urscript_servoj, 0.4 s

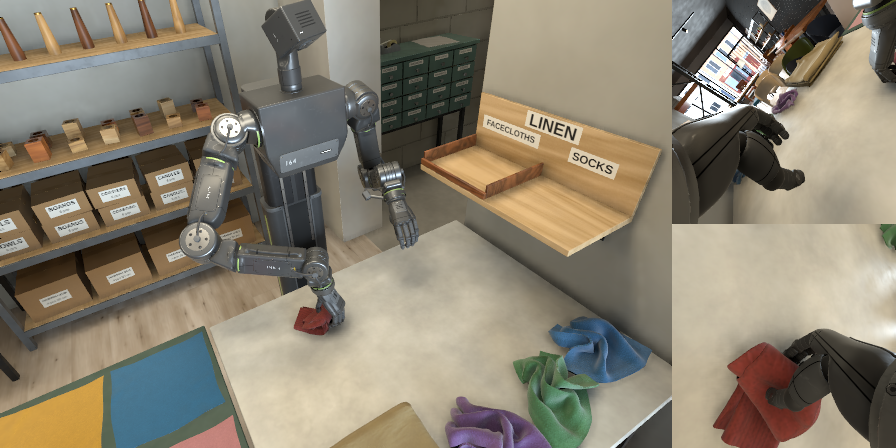R joints 43 39 -77 100 49 -71 17, 405 -131 28, -34 -32 -88, 63 61 -47, 33, tips 13 18 104, 18 62 105, 4 65 105, -11 62 102, -23 63 92. L joints -13 13 -14 140 5 -73 1, 402 134 171, 25 0 -97, -91 34 -24, 44, tips 12 -11 104, 18 -67 105, 4 -68 105, -11 -68 102, -23 -70 91. Torso joints 782. Base. Camera 1139 -428 907, -73 35 -58, 48 87 -8
servoj([0.7590, 0.6726, -1.3392, 1.7453, 0.8611, -1.2370, 0.3048]) # right
rq_move(151) # right
set_thumb([0.013, 0.018, 0.104]) # right
set_index([0.018, 0.062, 0.105]) # right
set_middle([0.004, 0.065, 0.105]) # right
set_ring([-0.011, 0.062, 0.102]) # right
set_little([-0.023, 0.063, 0.092]) # right
servoj([-0.2212, 0.2351, -0.2417, 2.4411, 0.0867, -1.2715, 0.0125]) # left
rq_move(117) # left
set_thumb([0.012, -0.011, 0.104]) # left
set_index([0.018, -0.067, 0.105]) # left
set_middle([0.004, -0.068, 0.105]) # left
set_ring([-0.011, -0.068, 0.102]) # left
set_little([-0.023, -0.070, 0.091]) # left
set_torso([0.782])
set_base([0.000, 0.000, 0.0000])

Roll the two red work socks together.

servoj([0.7403, 0.7100, -1.3345, 1.7860, 0.8453, -1.2106, 0.3127]) # right
rq_move(182) # right
set_thumb([0.013, 0.024, 0.104]) # right
set_index([0.018, 0.057, 0.105]) # right
set_middle([0.004, 0.061, 0.105]) # right
set_ring([-0.011, 0.057, 0.102]) # right
set_little([-0.023, 0.058, 0.092]) # right
rq_move(116) # left
set_index([0.018, -0.068, 0.105]) # left
